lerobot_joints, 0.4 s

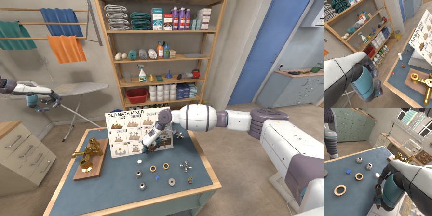R joints 78 42 -89 105 101 -57 -55, 529 -25 81, -1 0 -100, -31 95 0, 5, tips 24 39 134, 27 74 136, 9 56 79. L joints 76 68 -53 85 93 -70 -20, 720 504 341, -1 0 -100, -84 54 1, 3, tips 25 -41 133, 27 -75 136, 9 -54 93. Torso joints 559. Base. Camera 127 -16 705, 79 -15 -59, -18 -98 0
{"right_j1.pos": 77.6, "right_j2.pos": 41.8, "right_j3.pos": -89.1, "right_j4.pos": 104.6, "right_j5.pos": 101.1, "right_j6.pos": -56.8, "right_j7.pos": -55.1, "right_grip.pos": 5, "right_thumb_x.pos": 24.4, "right_thumb_y.pos": 39.4, "right_thumb_z.pos": 133.5, "right_index_x.pos": 27.1, "right_index_y.pos": 74.4, "right_index_z.pos": 135.8, "right_middle_x.pos": 9.0, "right_middle_y.pos": 55.9, "right_middle_z.pos": 79.4, "left_j1.pos": 75.9, "left_j2.pos": 68.0, "left_j3.pos": -52.9, "left_j4.pos": 84.9, "left_j5.pos": 92.5, "left_j6.pos": -70.0, "left_j7.pos": -20.4, "left_grip.pos": 3, "left_thumb_x.pos": 24.6, "left_thumb_y.pos": -41.2, "left_thumb_z.pos": 133.4, "left_index_x.pos": 26.6, "left_index_y.pos": -75.0, "left_index_z.pos": 135.5, "left_middle_x.pos": 8.7, "left_middle_y.pos": -54.5, "left_middle_z.pos": 92.7, "t1.pos": 558.9, "forward.pos": 0.0, "left.pos": 0.0, "turn_left.pos": 0.0}

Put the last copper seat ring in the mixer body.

{"right_j1.pos": 79.5, "right_j2.pos": 31.0, "right_j3.pos": -89.7, "right_j4.pos": 102.1, "right_j5.pos": 97.7, "right_j6.pos": -56.0, "right_j7.pos": -46.0, "right_grip.pos": 0, "right_thumb_x.pos": 25.3, "right_thumb_y.pos": 45.4, "right_thumb_z.pos": 131.2, "right_index_x.pos": 27.9, "right_index_y.pos": 68.8, "right_index_z.pos": 133.4, "right_middle_x.pos": 9.0, "right_middle_y.pos": 56.2, "right_middle_z.pos": 79.2, "left_j1.pos": 75.8, "left_j2.pos": 68.0, "left_j3.pos": -53.0, "left_j4.pos": 84.8, "left_j5.pos": 92.5, "left_j6.pos": -69.9, "left_j7.pos": -20.5, "left_grip.pos": 3, "left_thumb_x.pos": 24.6, "left_thumb_y.pos": -41.3, "left_thumb_z.pos": 133.4, "left_index_x.pos": 26.6, "left_index_y.pos": -75.0, "left_index_z.pos": 135.5, "left_middle_x.pos": 8.7, "left_middle_y.pos": -54.7, "left_middle_z.pos": 93.0, "t1.pos": 559.5, "forward.pos": 0.0, "left.pos": -0.1, "turn_left.pos": 0.0}
